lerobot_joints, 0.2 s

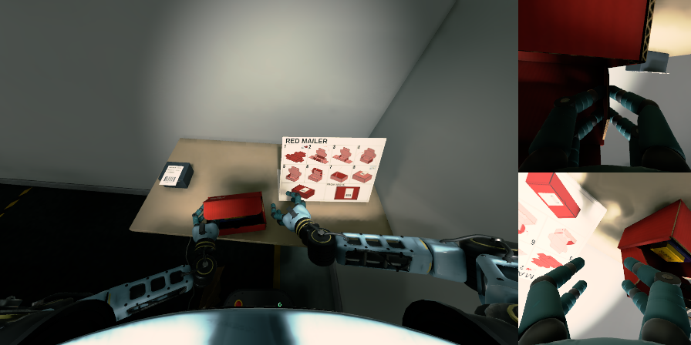R joints 37 53 -92 127 -25 -59 -28, 423 -89 168, 81 29 -51, -52 77 -38, 52, tips 19 -34 131, 19 34 131, -19 34 131, -19 -34 131. L joints 1 43 -66 108 -66 -73 23, 419 196 125, 96 18 -21, -19 98 -6, 0, tips 19 9 130, 19 -3 129, -19 -6 130, -19 6 130. Torso joints 837. Base. Head 0 52. Camera 127 -1 731, 61 0 -79, 0 -100 0
{"right_j1.pos": 37.1, "right_j2.pos": 52.8, "right_j3.pos": -91.7, "right_j4.pos": 126.7, "right_j5.pos": -25.0, "right_j6.pos": -58.7, "right_j7.pos": -28.4, "right_grip.pos": 47, "right_thumb_x.pos": 18.8, "right_thumb_y.pos": -34.4, "right_thumb_z.pos": 131.4, "right_index_x.pos": 18.6, "right_index_y.pos": 33.8, "right_index_z.pos": 131.2, "right_middle_x.pos": -18.6, "right_middle_y.pos": 33.6, "right_middle_z.pos": 131.0, "right_ring_x.pos": -18.6, "right_ring_y.pos": -34.5, "right_ring_z.pos": 130.8, "left_j1.pos": 0.9, "left_j2.pos": 42.7, "left_j3.pos": -66.5, "left_j4.pos": 107.6, "left_j5.pos": -65.9, "left_j6.pos": -72.8, "left_j7.pos": 22.7, "left_grip.pos": 0, "left_thumb_x.pos": 18.7, "left_thumb_y.pos": 9.0, "left_thumb_z.pos": 129.6, "left_index_x.pos": 18.6, "left_index_y.pos": -3.4, "left_index_z.pos": 129.2, "left_middle_x.pos": -18.6, "left_middle_y.pos": -5.8, "left_middle_z.pos": 129.8, "left_ring_x.pos": -18.6, "left_ring_y.pos": 6.4, "left_ring_z.pos": 130.2, "t1.pos": 837.5, "forward.pos": 0.0, "left.pos": 0.0, "turn_left.pos": 0.0, "pan.pos": 0.1, "tilt.pos": 52.0}

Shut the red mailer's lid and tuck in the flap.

{"right_j1.pos": 54.6, "right_j2.pos": 52.3, "right_j3.pos": -91.9, "right_j4.pos": 133.2, "right_j5.pos": 10.4, "right_j6.pos": -64.2, "right_j7.pos": -59.2, "right_grip.pos": 47, "right_thumb_x.pos": 18.8, "right_thumb_y.pos": -34.4, "right_thumb_z.pos": 131.4, "right_index_x.pos": 18.6, "right_index_y.pos": 34.0, "right_index_z.pos": 130.7, "right_middle_x.pos": -18.6, "right_middle_y.pos": 33.9, "right_middle_z.pos": 130.6, "right_ring_x.pos": -18.6, "right_ring_y.pos": -34.3, "right_ring_z.pos": 130.8, "left_j1.pos": 0.9, "left_j2.pos": 42.6, "left_j3.pos": -66.5, "left_j4.pos": 107.5, "left_j5.pos": -65.8, "left_j6.pos": -72.7, "left_j7.pos": 22.7, "left_grip.pos": 0, "left_thumb_x.pos": 18.8, "left_thumb_y.pos": -13.0, "left_thumb_z.pos": 116.7, "left_index_x.pos": 18.6, "left_index_y.pos": 26.7, "left_index_z.pos": 105.2, "left_middle_x.pos": -18.6, "left_middle_y.pos": 28.2, "left_middle_z.pos": 103.7, "left_ring_x.pos": -18.6, "left_ring_y.pos": -28.3, "left_ring_z.pos": 103.2, "t1.pos": 837.5, "forward.pos": 0.1, "left.pos": -0.1, "turn_left.pos": 0.0, "pan.pos": 0.0, "tilt.pos": 52.0}
